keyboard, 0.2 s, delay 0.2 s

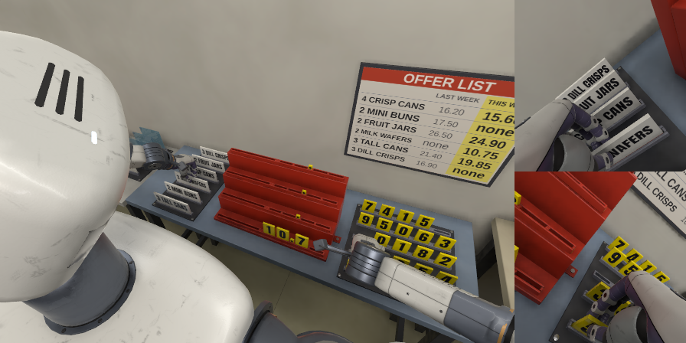R 219 708 380, 1 100 4, 44 -4 90, 3, tips 15 36 125, 24 54 126, 6 55 126, -10 40 66, -21 39 60. L -317 713 764, 2 100 3, -45 4 -89, 2, tips 15 -37 125, 24 -55 126, 7 -55 126, -10 -40 66, -21 -39 59. Base. Camera 1571, -5 67 74, 100 8 0

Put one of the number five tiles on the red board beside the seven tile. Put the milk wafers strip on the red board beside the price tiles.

R> r21 x3 ring 0 0 -3 little 1 0 -1 L> r23 x2 middle -1 1 0 ring 0 0 -2 little 0 -1 -2
